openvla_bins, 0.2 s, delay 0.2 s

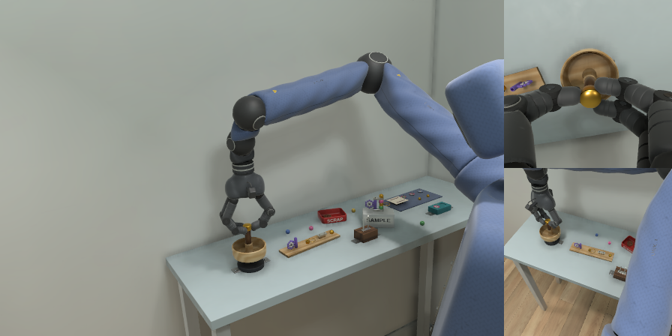R -10 179 1218, 8 95 30, -97 14 -19, 13, tips 0 -19 158, 15 17 159, -15 17 159. Camera 1505, -8 -95 -30

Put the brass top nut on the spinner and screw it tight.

128 128 128 128 128 128 23 128 120 132 128 136 131 128 135 131
